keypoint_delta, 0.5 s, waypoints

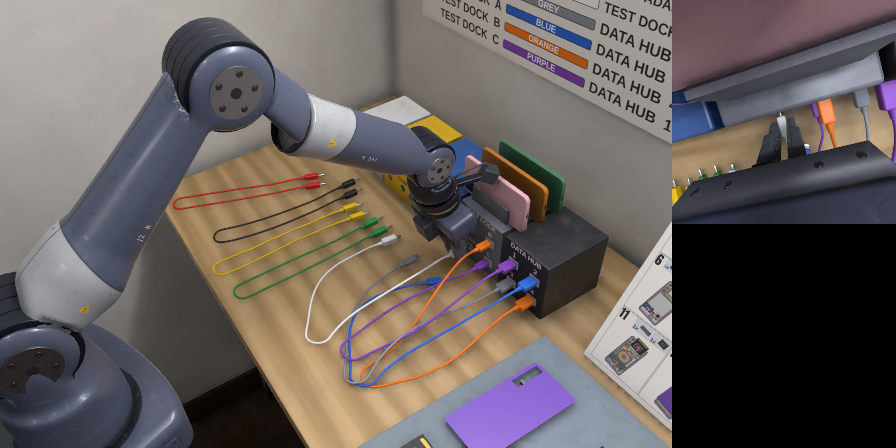R 129 734 756, 25 96 15, 50 1 -86, 11. Camera 771, -6 66 75, 100 9 0

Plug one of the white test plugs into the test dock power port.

R510499506506500491495500510
